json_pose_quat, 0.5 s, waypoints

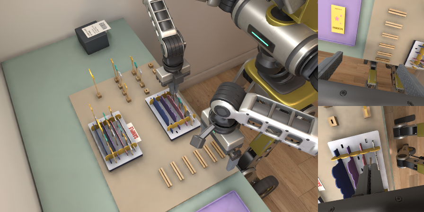R 352 -119 93, 0 0 -100, -100 0 0, 3. L 404 207 221, 0 0 -100, -2 -100 0, 110. Base. Camera 684 481 920, -24 -55 -80, -88 47 -6
{"right": {"position": [0.352, -0.119, 0.093], "rotation": [0.003, -0.706, 0.708, 0.000], "gripper": 0.003}, "left": {"position": [0.404, 0.207, 0.221], "rotation": [0.001, 1.000, -0.008, 0.002], "gripper": 0.110}, "base": [0.000, 0.000, 0.000]}

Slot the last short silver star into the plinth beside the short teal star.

{"right": {"position": [0.353, -0.119, 0.088], "rotation": [0.001, -0.706, 0.708, 0.000], "gripper": 0.000}}
